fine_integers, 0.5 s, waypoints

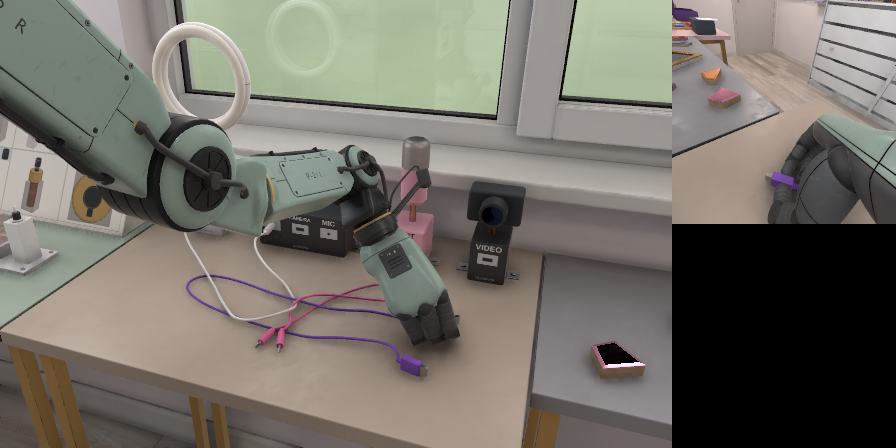R 594 329 3, 44 10 -89, 3 -100 -9, 1, tips 22 40 129, 24 68 131, 8 52 89, -13 48 80. Base. Camera 313 -322 514, 17 88 -44, 98 -19 -1
59414,32883,259,-29667,-161,-6847,125,2235,3992,12891,2439,6808,13112,807,5246,8949,-1330,4836,7967,0,0,0

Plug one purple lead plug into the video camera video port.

59418,32885,-28,-29674,-165,-6852,17,2241,4449,12646,2549,6360,12876,815,5183,8146,-1328,4842,7258,17,-1,0
